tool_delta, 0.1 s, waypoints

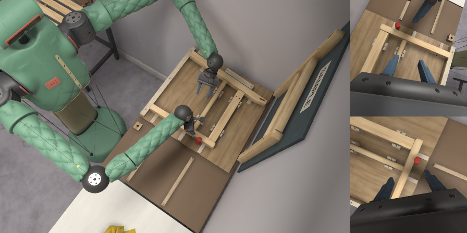R 152 1291 454, 34 94 2, 4 0 -100, 80. L 212 1248 639, -21 84 -50, -92 0 39, 52. Base. Camera 1525, 4 93 37, 100 -4 0

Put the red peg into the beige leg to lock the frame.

done
